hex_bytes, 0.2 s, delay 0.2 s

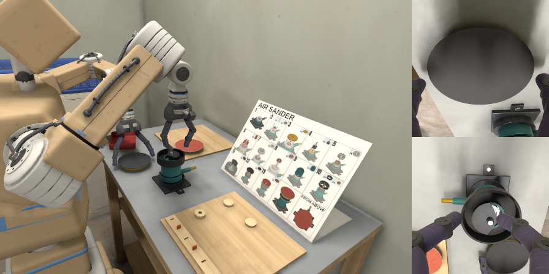R -71 373 758, 0 100 0, -83 0 -55, 40, tips 0 -30 146, 0 27 147. L -250 492 872, 19 94 -28, 83 0 55, 126, tips 0 75 146, 0 -74 146. Base. Camera 524, 2 41 91, 100 -5 0

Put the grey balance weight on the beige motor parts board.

7C481A8138008008009E6800800800800800800800800800800800800000800800800800800800800800800
